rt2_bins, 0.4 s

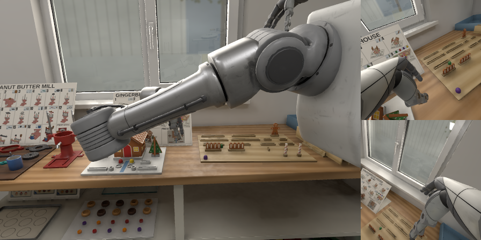R 539 -53 1395, 18 28 -94, 98 4 19, 104, tips 9 -10 133, 25 112 135, 7 113 135, -11 113 131. L 567 342 963, -7 -30 -95, -93 36 -5, 22, tips 14 -24 134, 17 -78 135, 6 -47 80, -11 -43 71. Base. Camera -308 477 1281, 95 -15 -27, -16 -99 -2

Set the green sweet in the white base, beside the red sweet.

0 128 128 128 128 128 128 0 128 128 128 128 128 128 128 128 128 128 128 128 140 92 121 128 130 70 200 128 128 128 128 128 128 128 128 128 128 128 128 128 128 128
